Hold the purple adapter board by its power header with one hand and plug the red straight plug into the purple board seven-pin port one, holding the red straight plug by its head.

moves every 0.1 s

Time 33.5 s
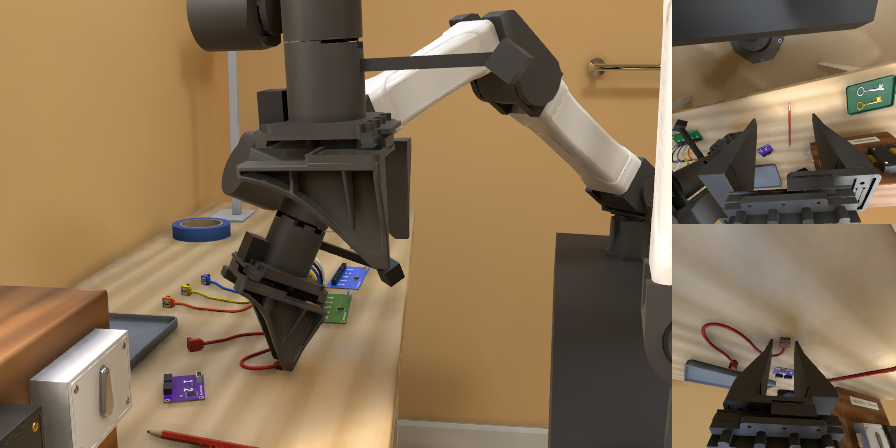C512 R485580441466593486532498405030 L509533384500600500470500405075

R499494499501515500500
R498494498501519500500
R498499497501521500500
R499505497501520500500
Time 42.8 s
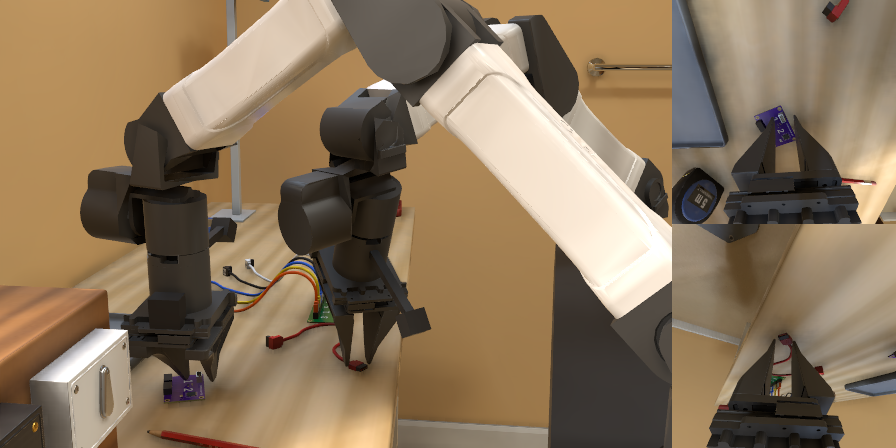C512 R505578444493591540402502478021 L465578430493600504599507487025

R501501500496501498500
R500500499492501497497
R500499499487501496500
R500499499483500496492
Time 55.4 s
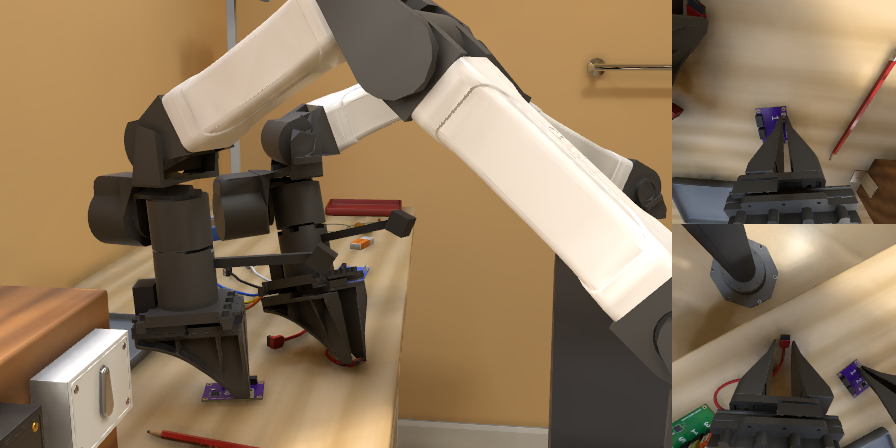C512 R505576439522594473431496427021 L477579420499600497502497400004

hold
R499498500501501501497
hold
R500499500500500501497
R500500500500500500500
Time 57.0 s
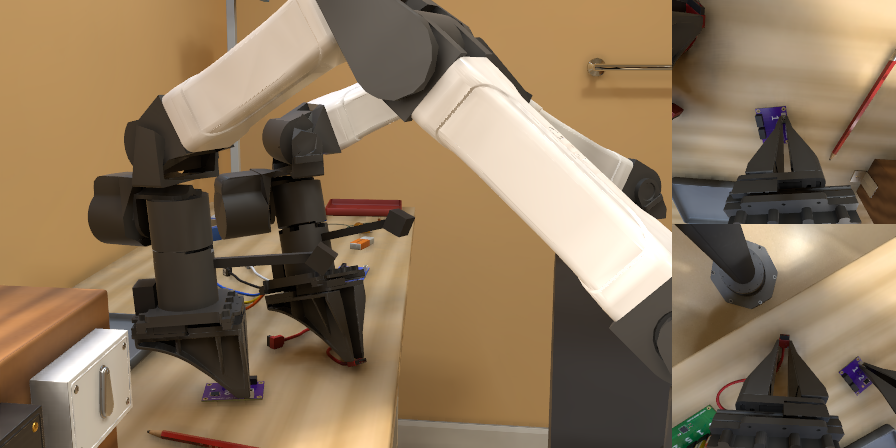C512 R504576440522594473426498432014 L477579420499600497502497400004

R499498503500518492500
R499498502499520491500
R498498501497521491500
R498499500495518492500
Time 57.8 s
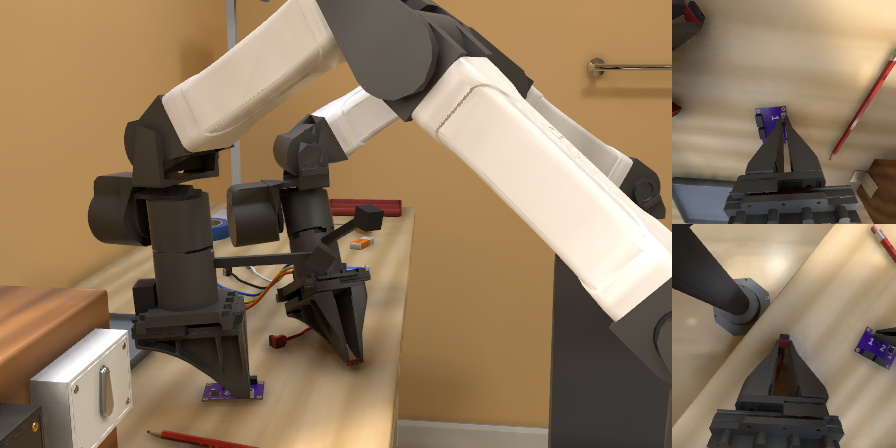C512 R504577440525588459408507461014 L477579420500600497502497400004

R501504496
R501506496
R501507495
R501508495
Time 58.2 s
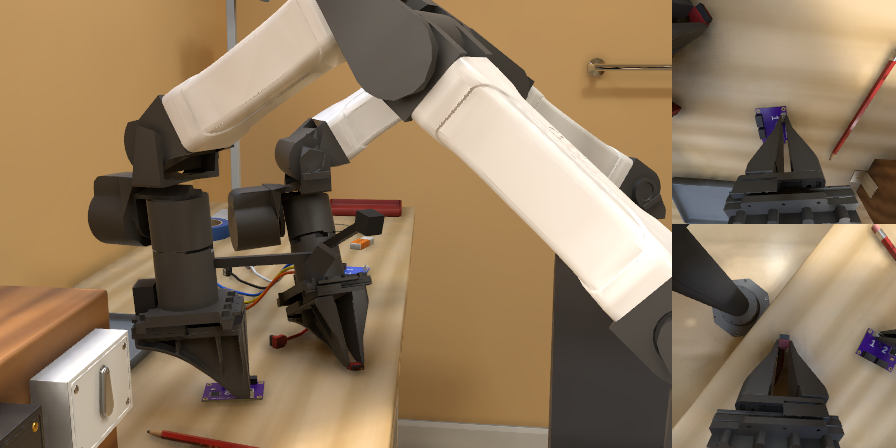C512 R504578439525588458408507461014 L477579420499600497502497400004

R501508496
R501508497
R501508498501500500500
hold
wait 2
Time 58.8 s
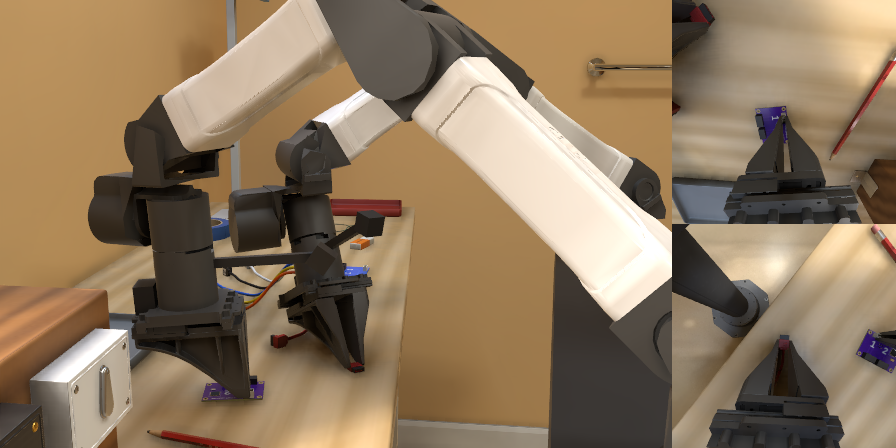C512 R505578439525587458408507461014 L477579420499600497502497400004

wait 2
R500507498501500500493
R500507498501500500493
R500507499501500500494
R500506499
R498501501501502501500
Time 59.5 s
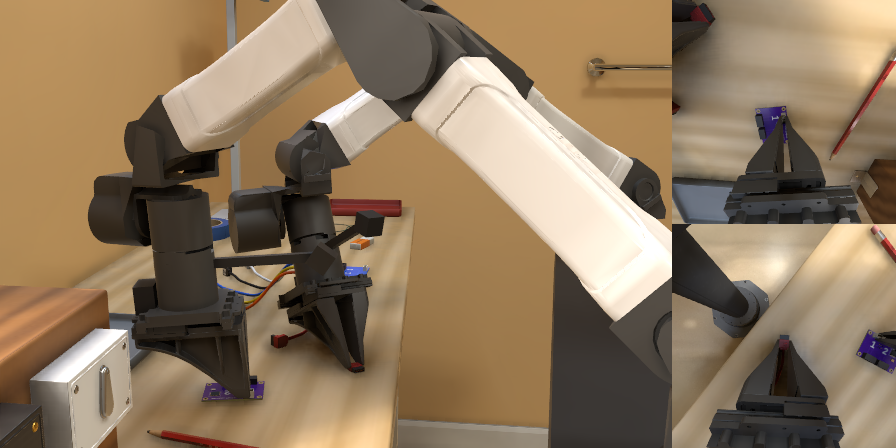C512 R504578439525587458408508461013 L477579420500600497502497400004

R495496503502505501500
R490494504502508501500
R484492504502511501500
R477494505502512501500 L502500502
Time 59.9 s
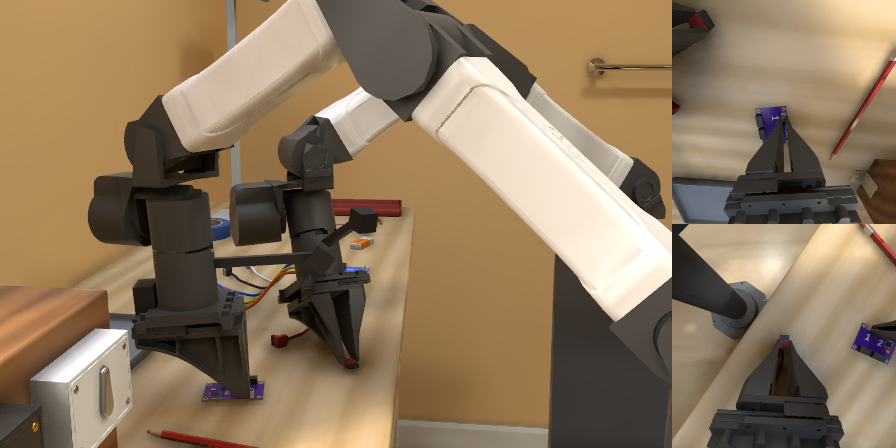C512 R502577439521588457405508470013 L477579420500600497502497400004

R471495508502514500500 L504498504500500500500
R468498509502514500500 L510498509
R469502509502514499500 L516499513500501499500
R474505508502513499500 L518500516
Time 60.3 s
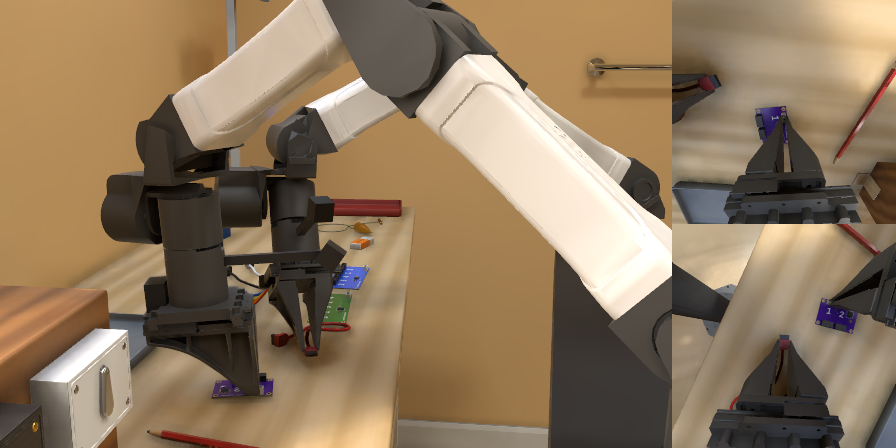C512 R490575442513589456401508487013 L480579423500600497501497400004

R480505506502512500500 L517501515
R487505504502511500500 L514502513501501499500
R492505502502508500500 L510503509
R495502502501505500500
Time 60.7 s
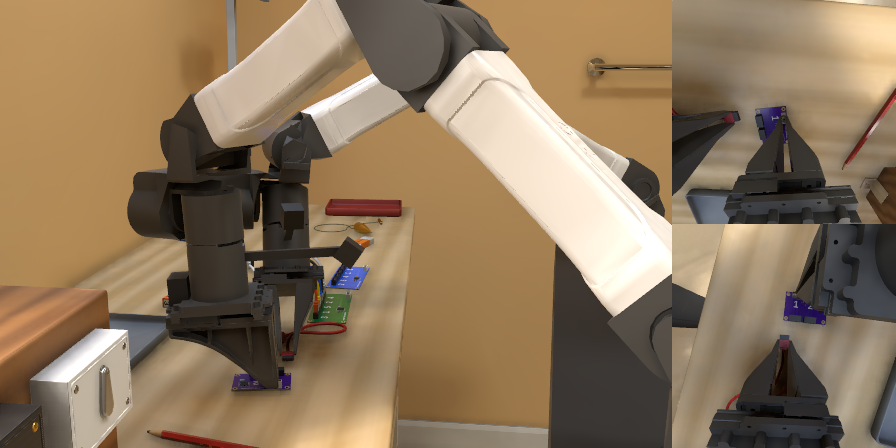C512 R485577444508589456400509500013 L484579427499600496500496400004

hold
hold
R499498500
hold
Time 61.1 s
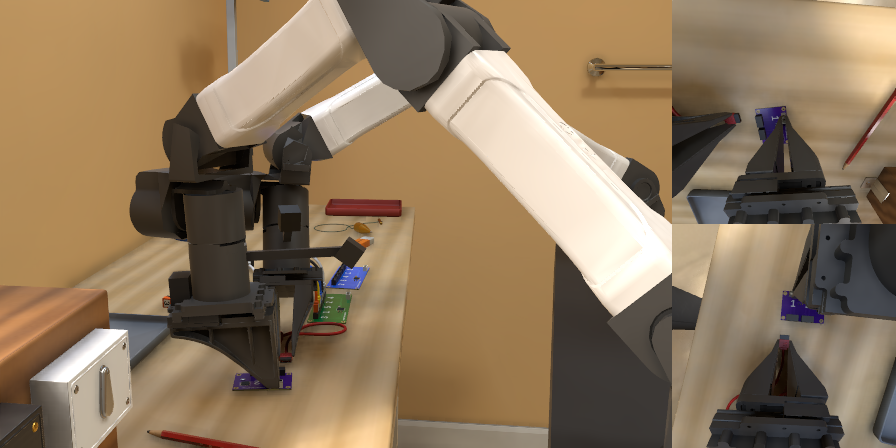C512 R485577444507589456400509502013 L484579427499600496500496400004

hold
hold
hold
hold
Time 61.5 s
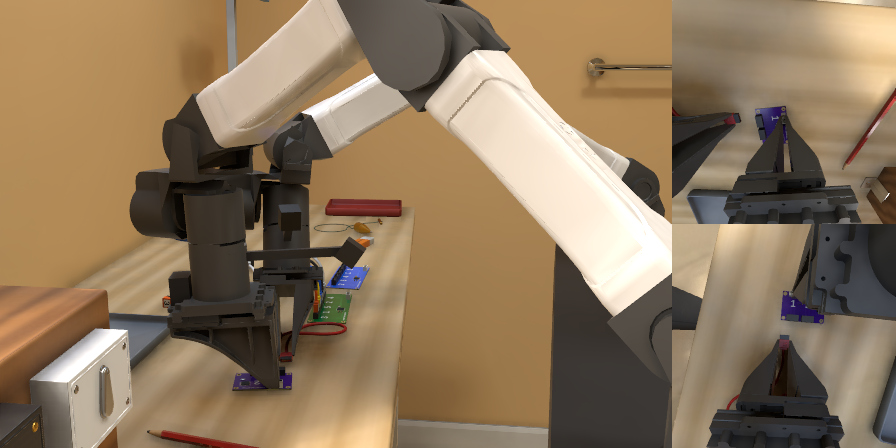C512 R485577444507589456400509502013 L484579427499600496500496400004

hold
R497499501 L506501506
R497499501501500501500 L507501507
R498500499 L507501507
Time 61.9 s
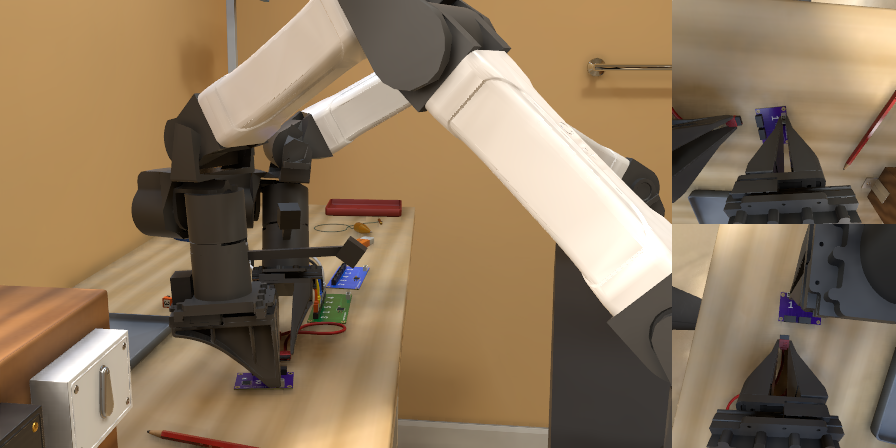C512 R484577444507589456400509502013 L485579427499600496499496400004

R499502498501500501500
L505501504
hold
hold
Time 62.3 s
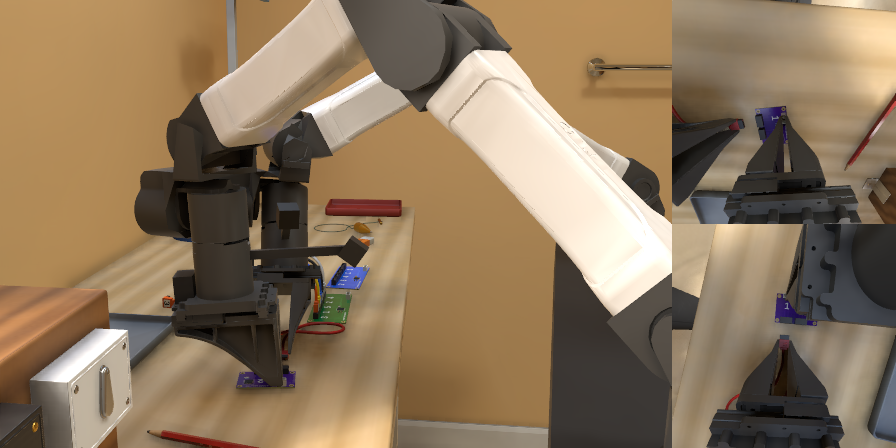C512 R484577443506590456400508502013 L485579428499600496499496400004

hold
hold
hold
hold
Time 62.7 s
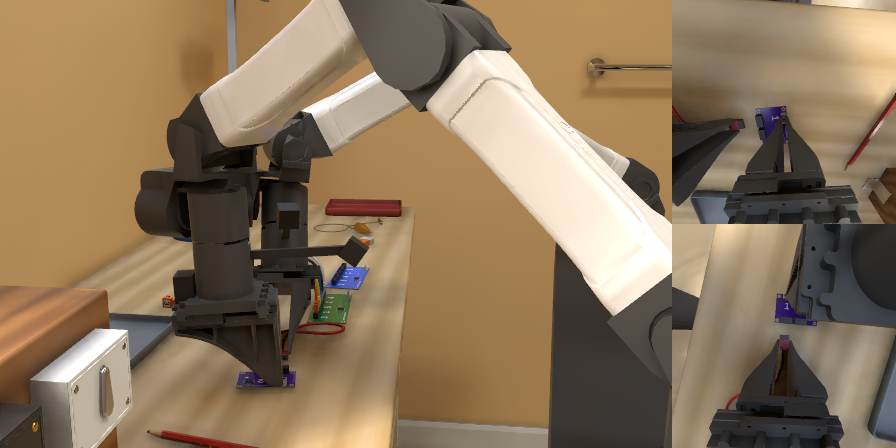C512 R484577443506590456400508502013 L485579428499600496499496400004

hold
hold
hold
hold
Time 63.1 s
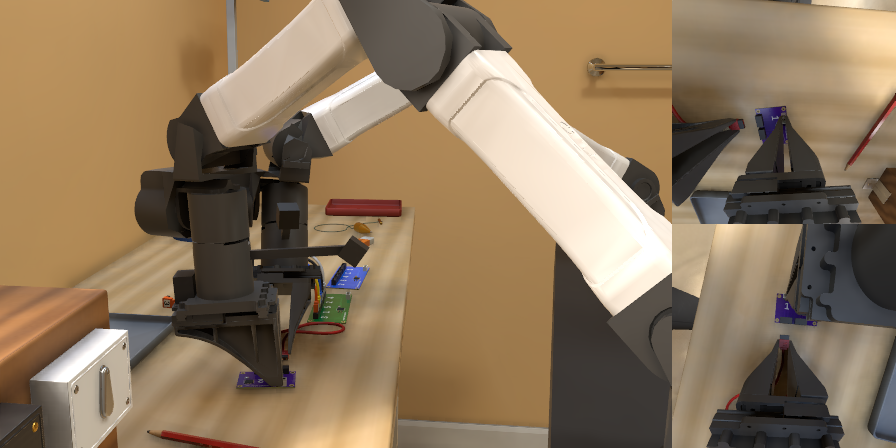C512 R484577443506590456400508502013 L485579428499600496499496400004

hold
hold
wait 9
L504501504501500498510
hold
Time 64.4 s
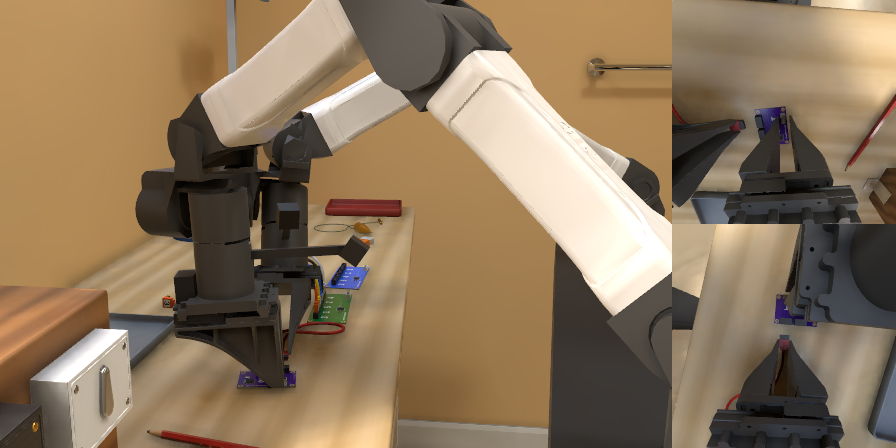C512 R484577443506590456400508502013 L486579428499600496499496400014

hold
L503501503502499499500
L502501502501499498500
L503500501501499496500
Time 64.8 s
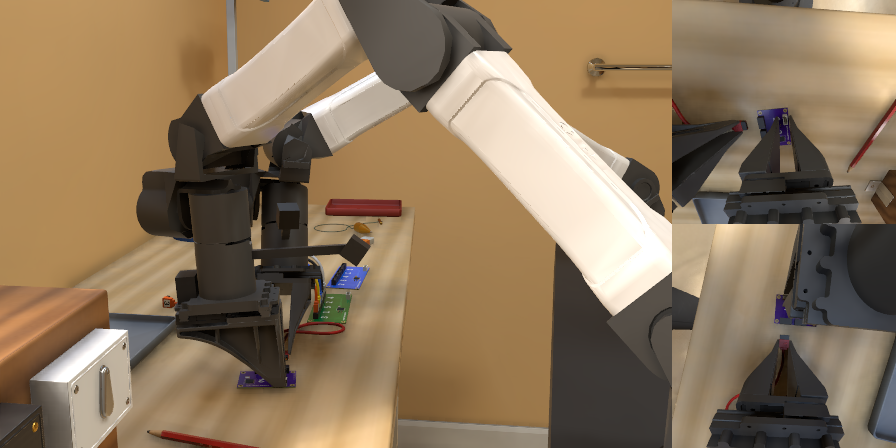C512 R484577443506590456400508502013 L486579428501600497500497400014

L503500501501500492500
L503500501501500489500
L502502501501500489500
L502503500501500491500
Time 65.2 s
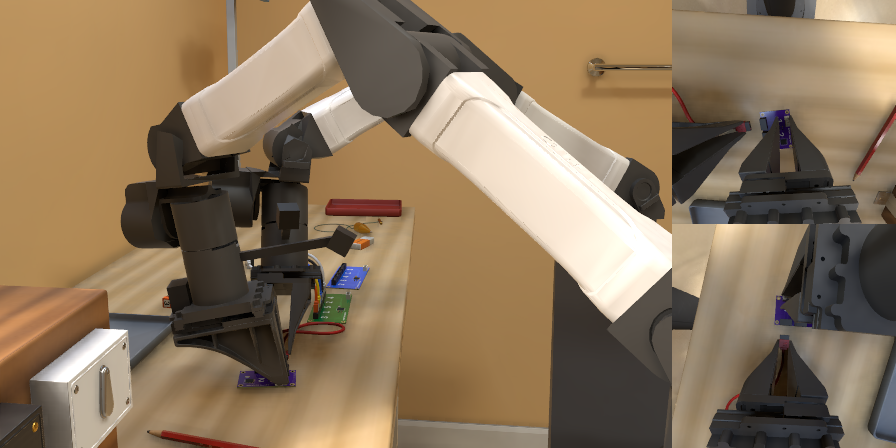C512 R484577443506590456400508502013 L487579429513599498500498400014

L501504500501500494500
L501504500
hold
hold
L500504499500501499485
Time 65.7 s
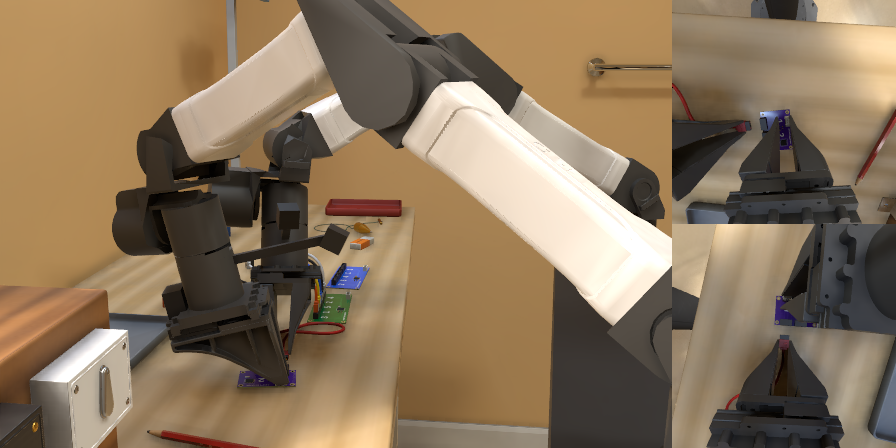C512 R484577443506590456400508502013 L487579429516599499500499400014

hold
hold
hold
hold
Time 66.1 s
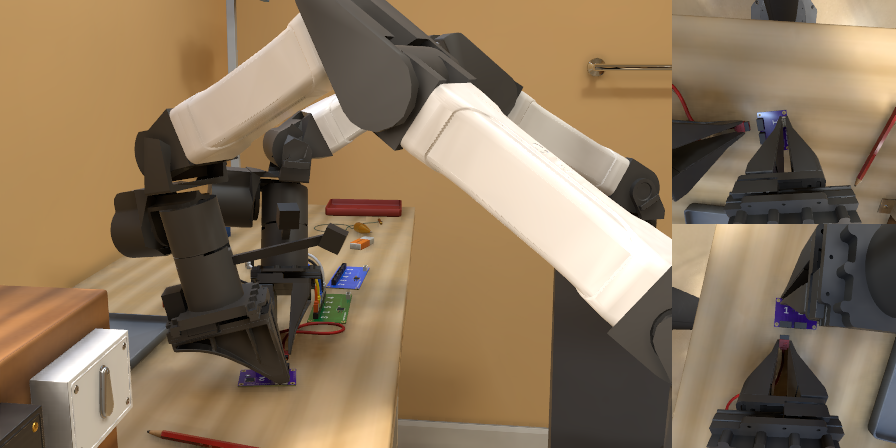C512 R484577443506590456400508502013 L487579428517598499500499400005

hold
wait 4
R500502499502500501500
R500504497503500501500
R499504495
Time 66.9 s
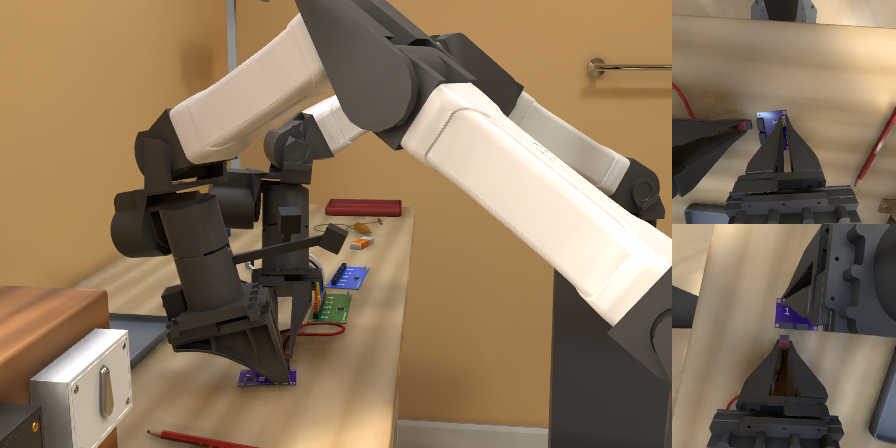C512 R485578442506591458400507502013 L487579428517598499500499400005

R499503495
R499503496
R499503496
R499502497
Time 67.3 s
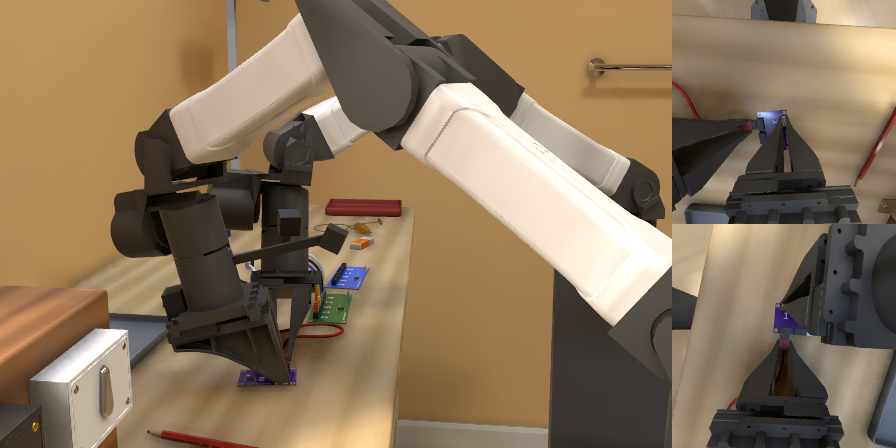C512 R484578441506591458400507502013 L487579428517598499500499400005

R500501497
R499502497
hold
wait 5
R499499494497500501500 L499502509503499500500
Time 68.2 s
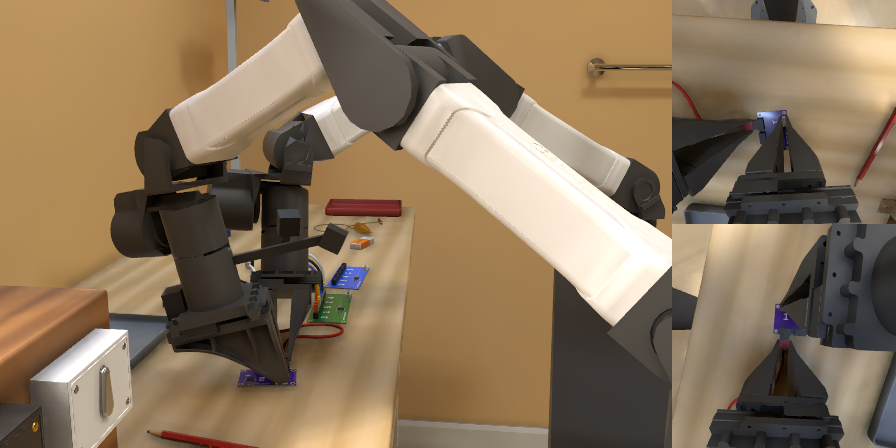C512 R485578441506591458400508502013 L487579429517598499499499400005

R499497490494500502500 L499501517507498500500
R499493485491499502500 L496500524511497501500
R499489479489498502500 L494499532515496501500
R499484473487497502500 L491497542519495502500
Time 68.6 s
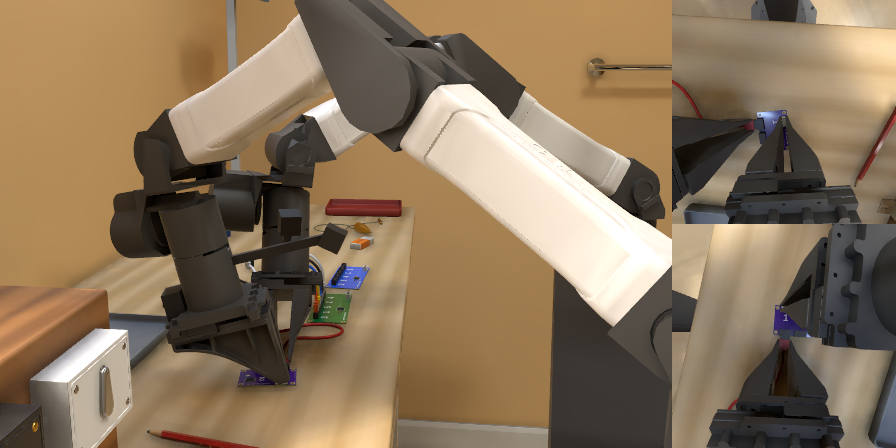C512 R485578440506590456400507502013 L487579430517599500500500400005

R499479466483497502500 L488495552524494503500
R500474461480496503500 L485492561529493504500
R501470456476495503500 L483489569534492504500
R501467453474493504500 L482487575537492504500
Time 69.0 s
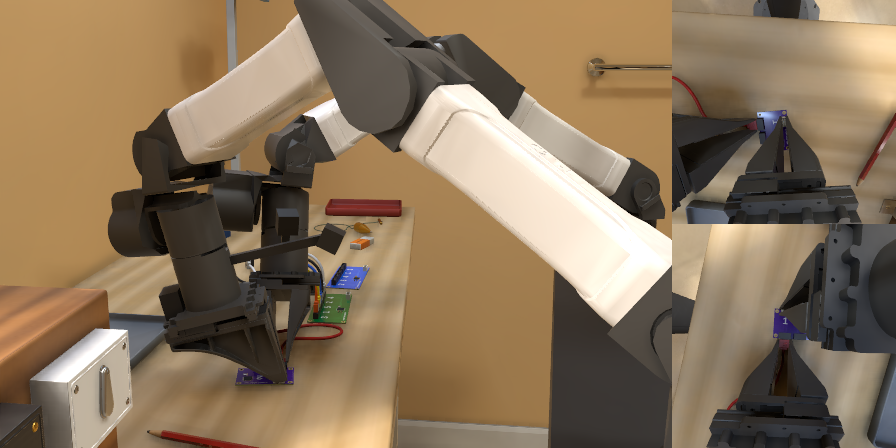C512 R485577438505589455400507502013 L486579431516599503501503400005

R502464451473493503500 L481485579538492504500
L481485580538492504500
R501465454 L482486577537493504500
R501473462478495503500 L486491562530494503500
R501482471484497502500 L491495546522495502500
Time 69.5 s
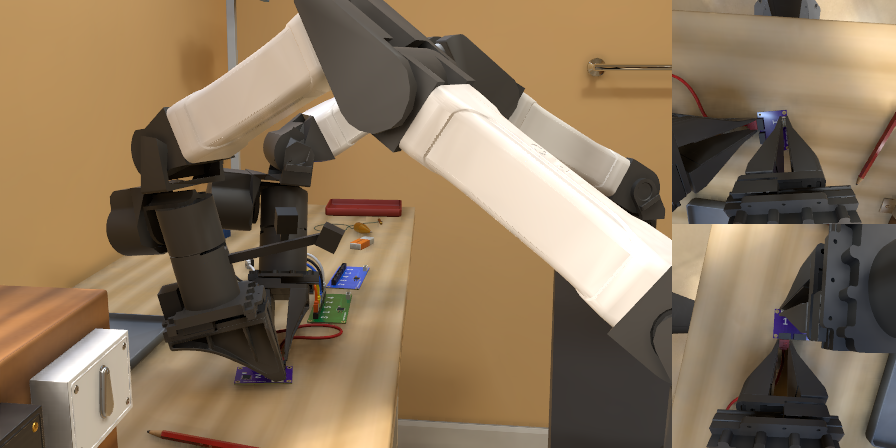C512 R484577438505589455400507501013 L486579431516599503500503400005

R501490481490498501500 L496499529514496500500
R502498490496499501500 L501501514506498499500
R501503499500500500500 L504501503501500498500
R501506506504500499500 L506501495497501497500
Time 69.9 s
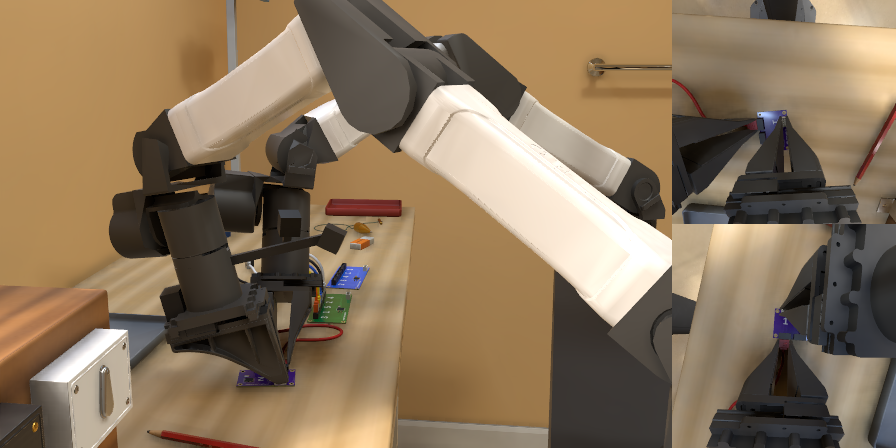C512 R484578439505590456400506502013 L487579429517598499500499400005

R501507507505500499500 L506501493496501497500
L506501494497501498500
R501504503502500500500 L504501499500500498500
R500502499500500500500 L503501504502499499500
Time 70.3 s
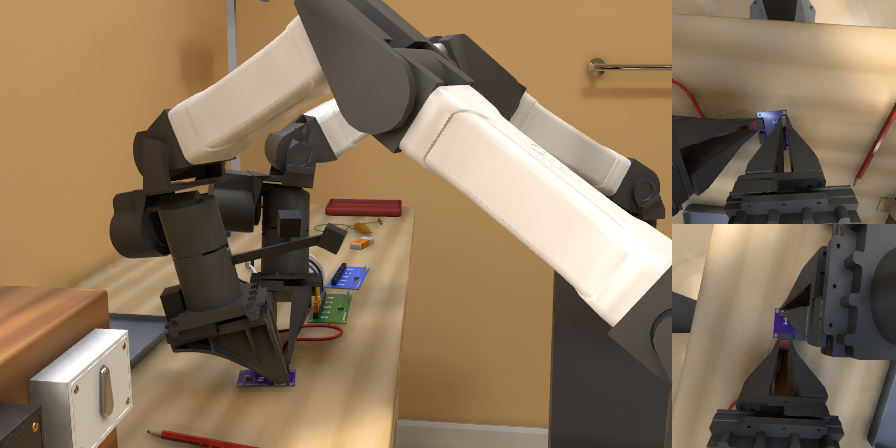C512 R484578439505590457400507503013 L487579428518598498499498400005

R500502499500500500500 L503500505
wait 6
R500503500500500500510
R500503500500500500505
L502501504
